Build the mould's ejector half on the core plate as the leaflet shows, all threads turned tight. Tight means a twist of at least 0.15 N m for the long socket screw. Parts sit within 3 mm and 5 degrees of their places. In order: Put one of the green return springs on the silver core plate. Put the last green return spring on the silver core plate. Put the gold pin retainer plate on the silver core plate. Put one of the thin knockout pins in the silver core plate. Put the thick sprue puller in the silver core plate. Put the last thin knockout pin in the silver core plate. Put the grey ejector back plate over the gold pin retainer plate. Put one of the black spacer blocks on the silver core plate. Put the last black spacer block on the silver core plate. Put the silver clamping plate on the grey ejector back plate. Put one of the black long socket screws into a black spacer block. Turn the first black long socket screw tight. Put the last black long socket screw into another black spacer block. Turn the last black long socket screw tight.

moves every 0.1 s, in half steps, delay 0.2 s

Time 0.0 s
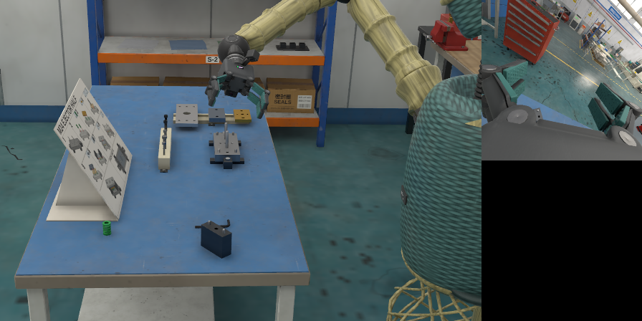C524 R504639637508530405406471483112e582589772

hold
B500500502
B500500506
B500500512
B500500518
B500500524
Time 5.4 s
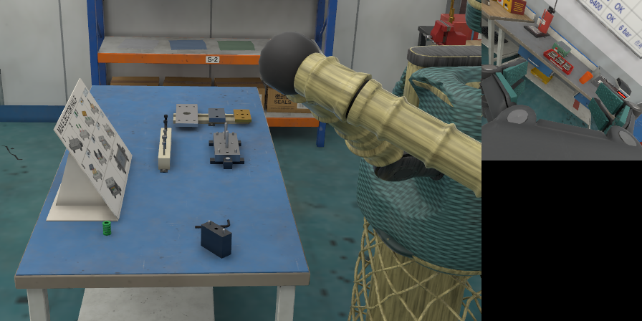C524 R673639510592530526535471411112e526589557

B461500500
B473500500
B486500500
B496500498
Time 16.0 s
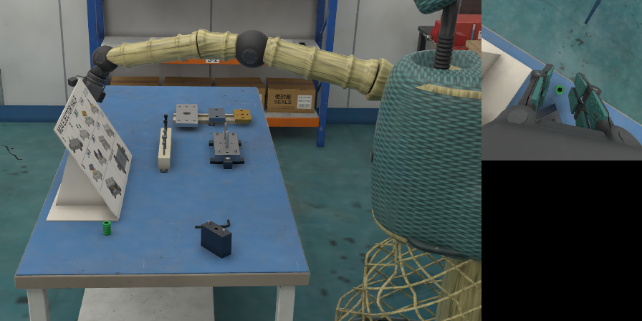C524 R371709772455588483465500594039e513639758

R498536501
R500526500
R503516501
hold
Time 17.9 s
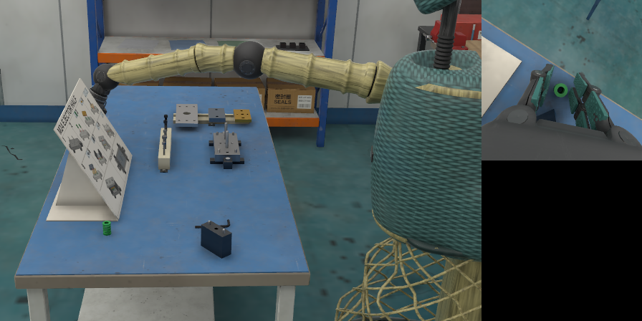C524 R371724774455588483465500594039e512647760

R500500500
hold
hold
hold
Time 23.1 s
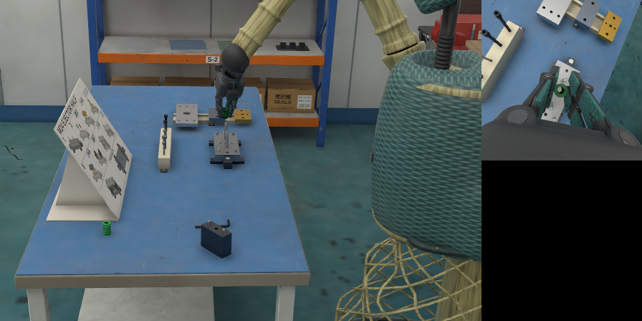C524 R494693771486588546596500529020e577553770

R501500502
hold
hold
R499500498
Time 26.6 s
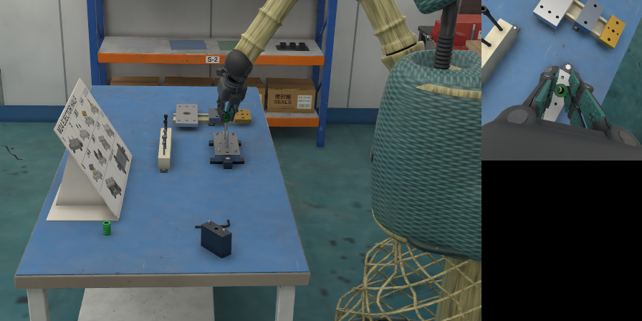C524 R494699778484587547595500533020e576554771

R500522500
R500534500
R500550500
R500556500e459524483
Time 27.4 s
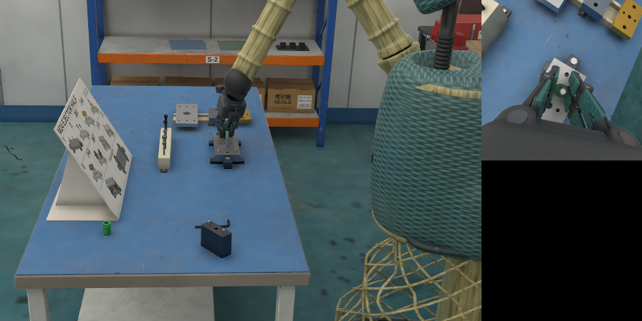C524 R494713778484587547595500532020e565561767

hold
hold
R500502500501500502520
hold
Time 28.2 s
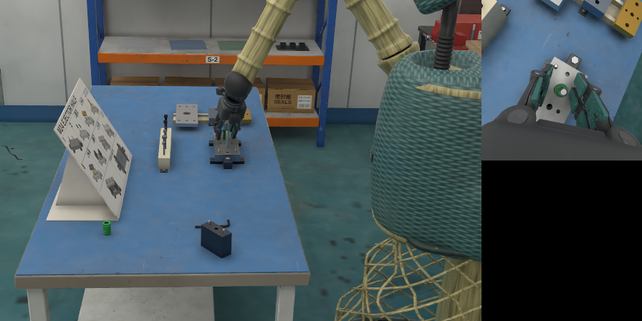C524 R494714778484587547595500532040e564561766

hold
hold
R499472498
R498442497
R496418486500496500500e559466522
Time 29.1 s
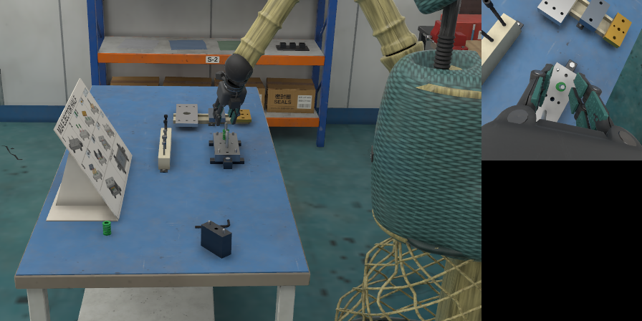C524 R493698775482587546593501536040e575554770

R451502403500468500500
R451504403500468500500
R450502402500468500500
R449502400498468501500e466518476
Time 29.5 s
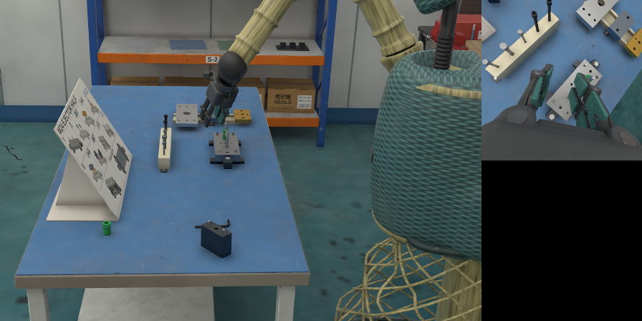C524 R483695755472587542583500555040e572555764

R449504400497468499500e464522480
R450504402497468499500e463522476
R449504400498468501500e464524473
R449502400499468503500e463526476
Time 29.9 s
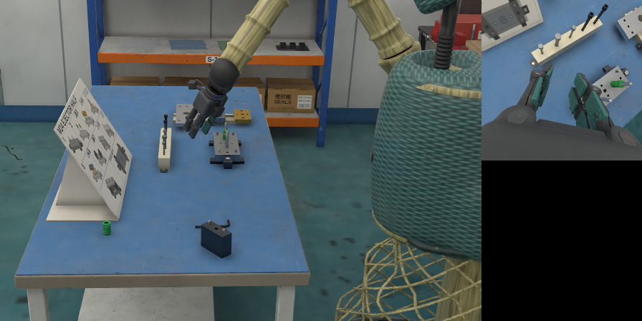C524 R472695733464587534568500573040e564559757

R450504402498468501500
R450504402498468501500
R451504401498468501500
R451504401500468500500e459536481
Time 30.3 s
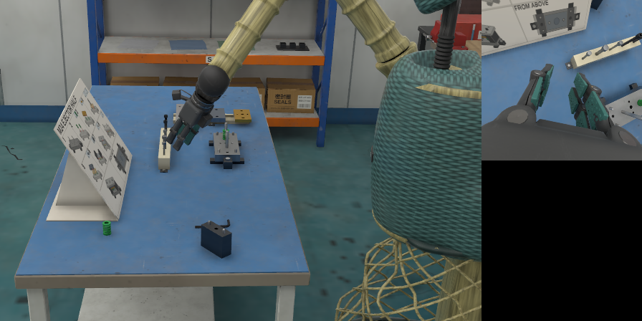C524 R462696714457587526551500586040e556565751

R450502402498468501500e457542484
R450504402498468501500e459542483
R450504399498468501500e457546480
R450504399498468501500e457548480
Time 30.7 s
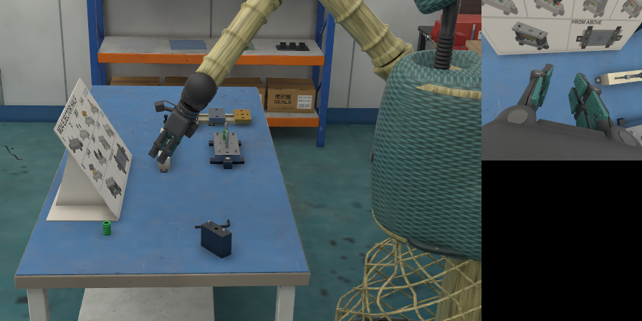C524 R450696689453587513527500596040e547572746

R450504402498468501500e457552480
R450502402498468501500e456556478
R450502402498468501500e455562477
R450504402498468501500e455566474
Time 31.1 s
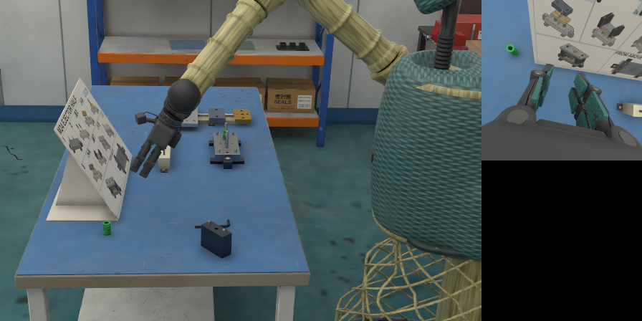C524 R440697670451587503506500600040e537584741

R451508403498468501500e457572470
R455522410498470501500e458576467
R461538423499474503500e463574467
R475546452499484503500
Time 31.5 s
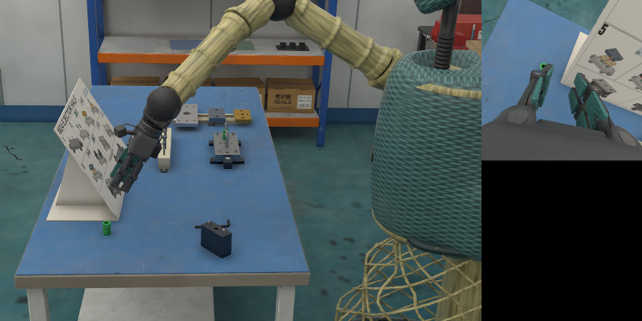C524 R428697646453587490479500598040e527598735

R491546478497492502500
R497526495
hold
R500500500
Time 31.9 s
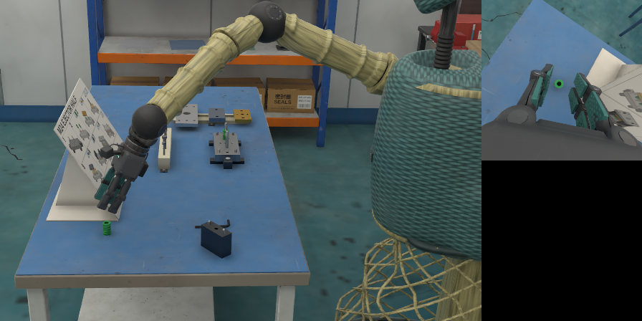C524 R423706634454587483466500594040e521611729

hold
hold
hold
hold
R498500504
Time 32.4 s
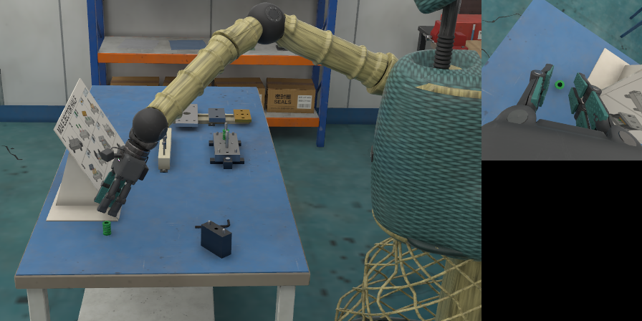C524 R422708634454587482466501594040e521612729

hold
hold
hold
R492522498
R485544498
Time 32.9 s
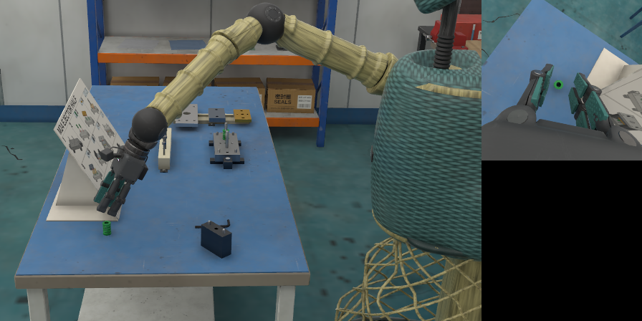C524 R422708634454587482466501594040e521612729

R485558498
R493558500503500501500
R501544497
R501530497e495518496
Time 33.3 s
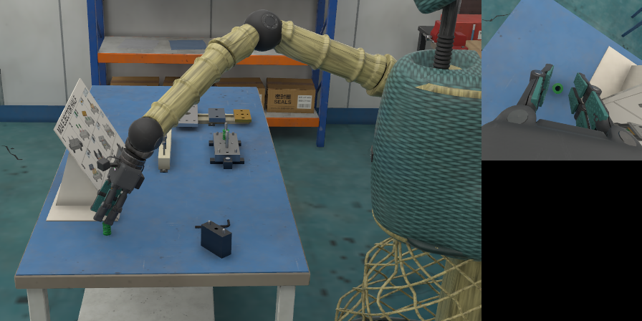C524 R420714634454587482466501594040e519617727

R500516500
hold
hold
hold
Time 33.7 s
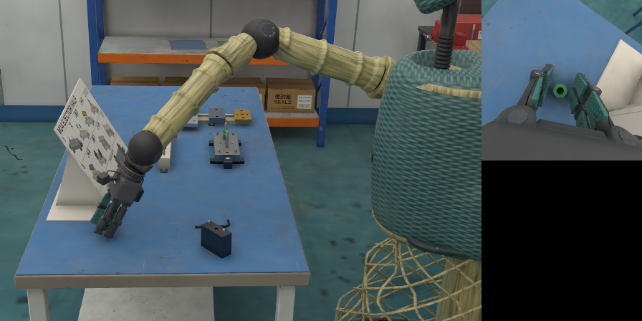C524 R419723634454587483466500594040e517621725

hold
R500498500500500500460
hold
hold
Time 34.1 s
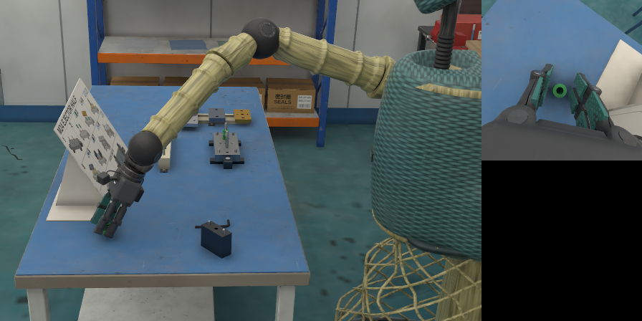C524 R419723634454587483466500594040e517621725

hold
hold
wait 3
R502478499
R503450501
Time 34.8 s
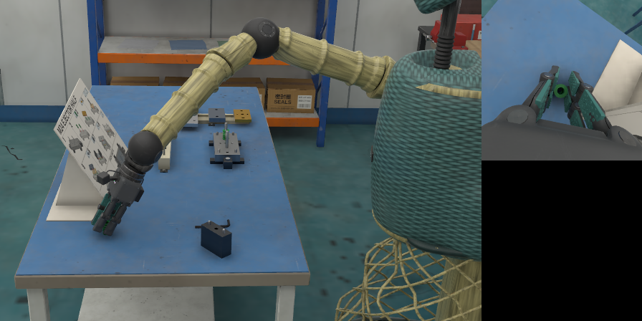C524 R419723634454587483466500594020e517621725

R505424508500504500500
R513414520500508500500e520446525
R527426542500514500500e529430534
R542446566499522498500e537418536
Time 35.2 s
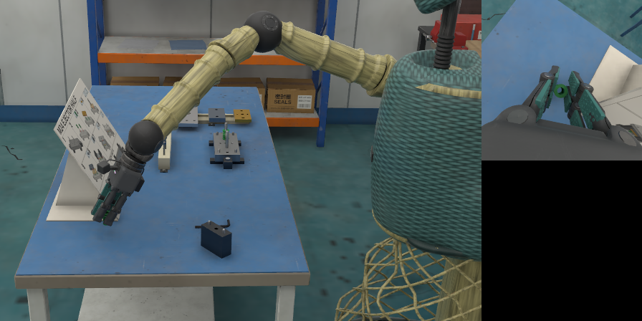C524 R420713635453587484467500594020e519615726

R550468580499528498500e542418533
R554484586502532499500e542426525
R555494588502532499500
R555494588501532497500
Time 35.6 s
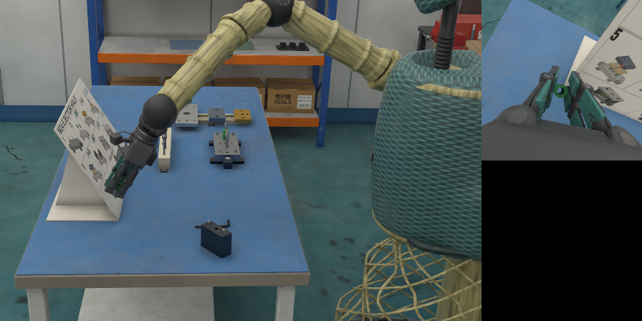C524 R428701648451587490482501598020e527598734

R555494591501532497500
R557494590502532499500e544444517
R558494589502532499500
R555494588501532497500
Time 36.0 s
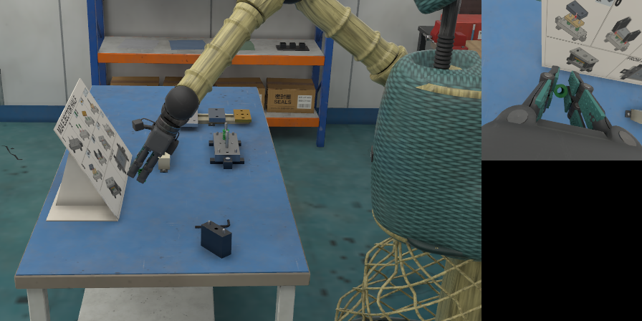C524 R439699665450587501503501600020e538583738

R555492588501532497500
R556494585502532499500e543460516
R557494587502532499500
R555494588502532499500
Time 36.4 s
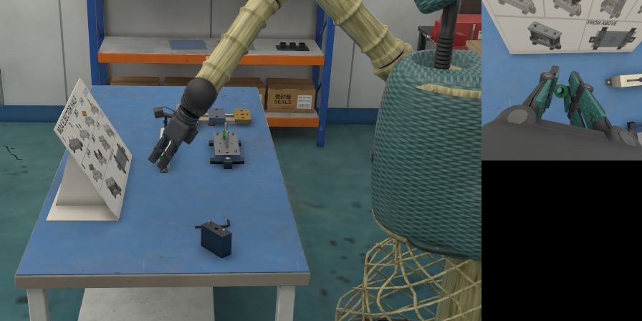C524 R453698687452587514529501596020e548571742

R555492588501532497500
R557494587501532497500e537470524
R558494589502532499500e535472525
R558494589502532499500e537474521
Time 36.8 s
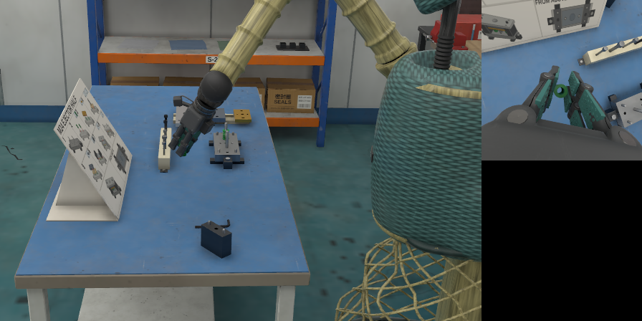C524 R465696706457587524551501586020e557563746

R557494587502532499500e537476521
R555494588502532499500
R555494588501532497500
R557494587501532497500
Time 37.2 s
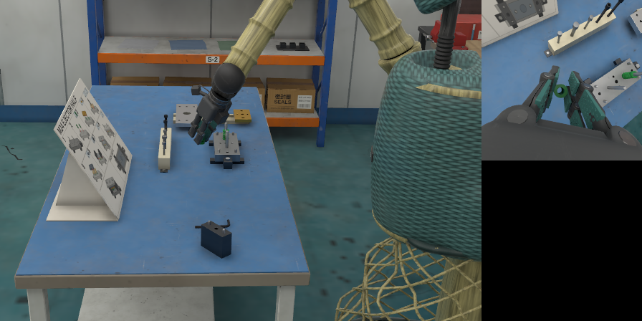C524 R478695725464587534569500572020e566557751

R556492585502532499500e535482530
R553494580500530500500
R540504560500522500500
R523512537502514499500
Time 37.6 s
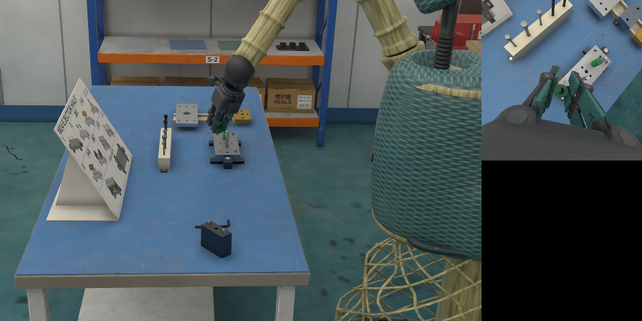C524 R490693744474587541584500554020e574552757

R510508515
R503502505502504499500
R501500502
hold
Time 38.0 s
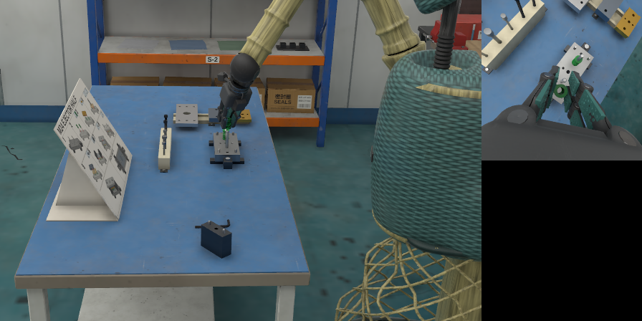C524 R496695754479587544590500544020e577551760

hold
hold
R501498497
hold
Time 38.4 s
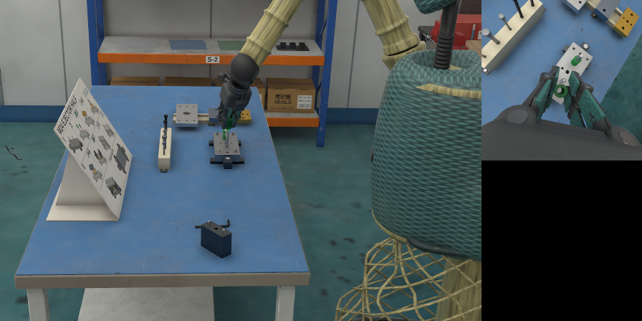C524 R496695754479587545590499543020e577551759

R501500497
hold
hold
hold
hold
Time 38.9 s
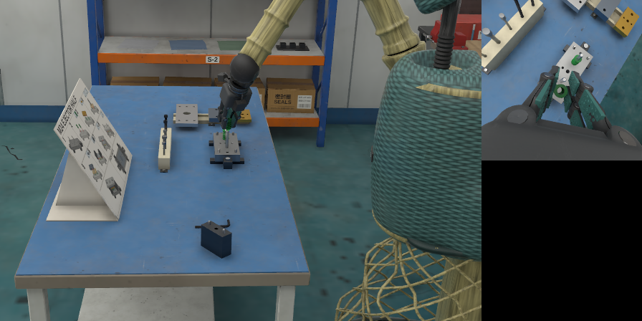C524 R496695753479587545590499543020e577551759

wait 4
R499504513
R498510527
R497514533
R498514527
R500512514
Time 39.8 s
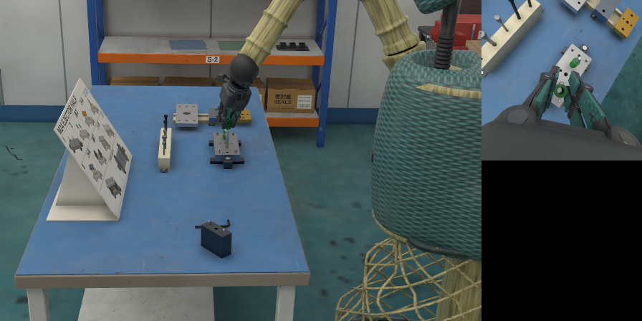C524 R495696757479587545590499543020e576552760

R500512504500498500500e493506507
R500510500
R500512500
R502522499
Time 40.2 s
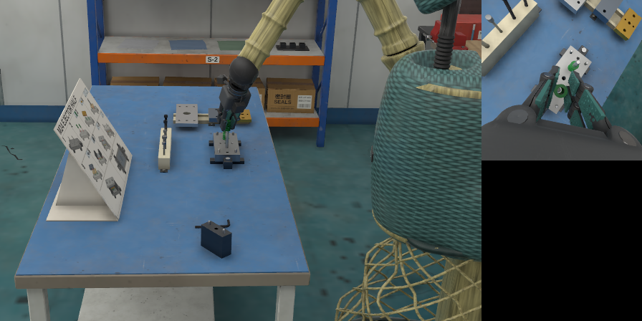C524 R495699760479587544590499544020e575553762

R502534499
R500548500
R500556500e458526482
R500546500
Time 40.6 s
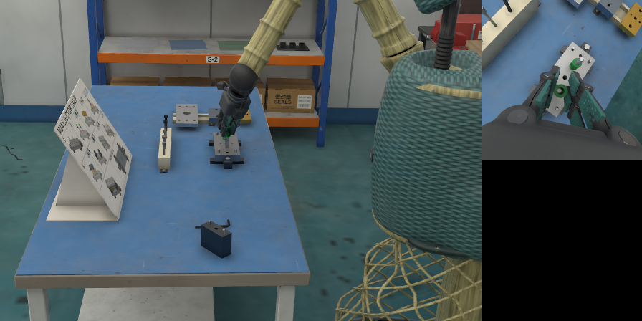C524 R495705760479587544590499543020e571555760

R501530497
R502512499
hold
R500500500
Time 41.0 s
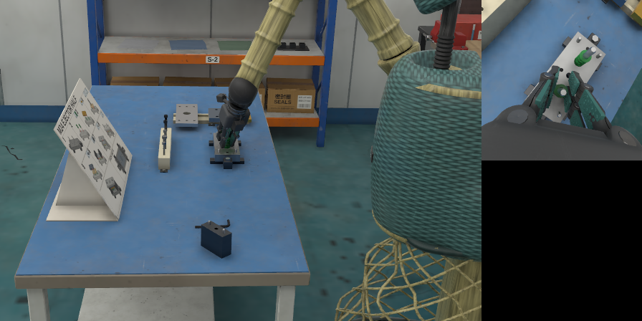C524 R495714760479587544590499543020e563559756

hold
R499500498500500500520
hold
R500500500
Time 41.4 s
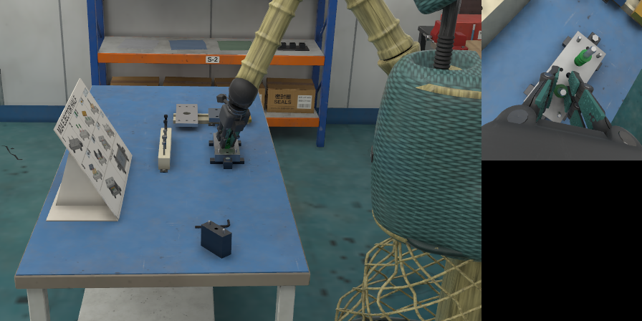C524 R495714760479587544590500543021e563559756

hold
hold
hold
R500472500
R501444502
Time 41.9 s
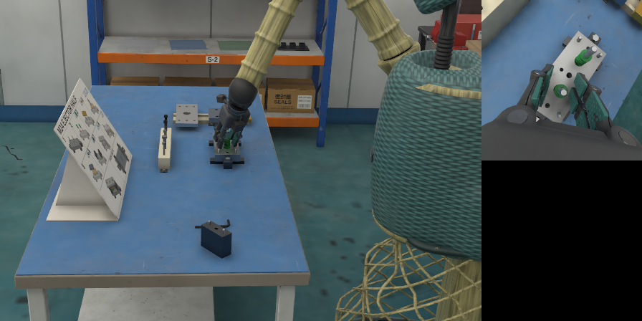C524 R495714760479587544590500543040e563560756

R505422511500502500500e560468543
R505416530500504500506
R509442563499508498500
R513478589499512498506
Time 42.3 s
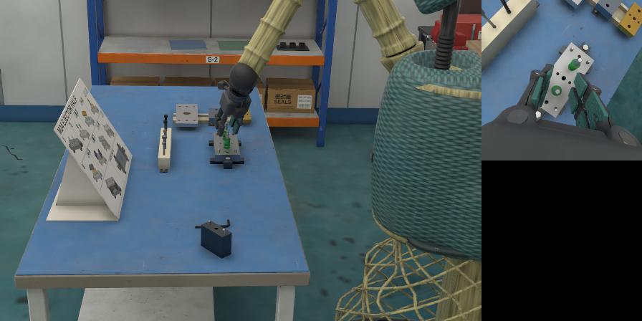C524 R496701762479587544590500543040e571555761

R515502602497512499500e522504564
R515508606497512499505e518510566
R517510605500514500500e516512559
R517510605500514500504
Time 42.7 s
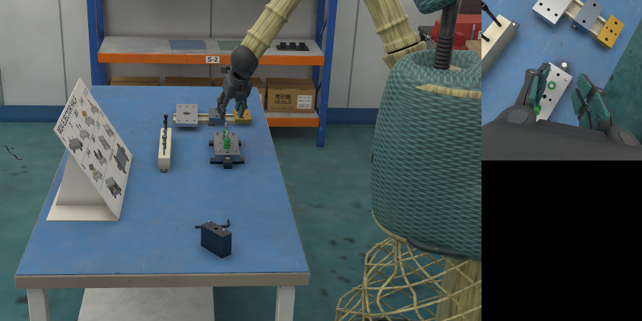C524 R498697782483588544594500535054e581553775

R516510604500512500500
R517510603500512500505e517514553
R517510603500512500500e516518556
R516510604499512498505e517518553
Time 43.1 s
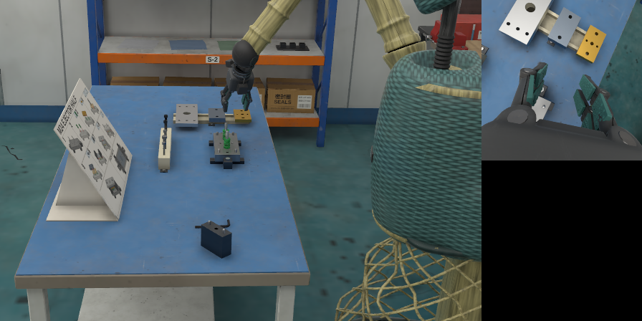C524 R502699805488589544597500526063e585555788

R516510604499514498500e516520551
R515510602500512500504e516522551
R515510599500512500500e517522549
R515512592500512500500e513524544
